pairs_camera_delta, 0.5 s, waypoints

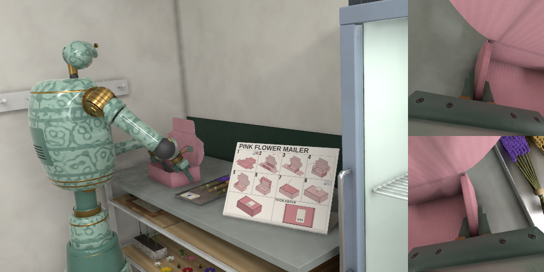R -71 213 2048, 48 77 42, 53 12 -84, 9. L -207 182 2268, 47 78 42, 55 11 -83, 10. Base. Camera 635, -9 -98 -20

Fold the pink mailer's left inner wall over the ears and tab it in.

R: position x=+32 y=+2 z=-24 rotation rx=+0.2 ry=-3.8 rz=-0.7 grip=-2 | L: position x=+16 y=+5 z=-34 rotation rx=-0.2 ry=-4.0 rz=-1.3 grip=-2 | base forward=+0 left=+0 turn_left=+0.0
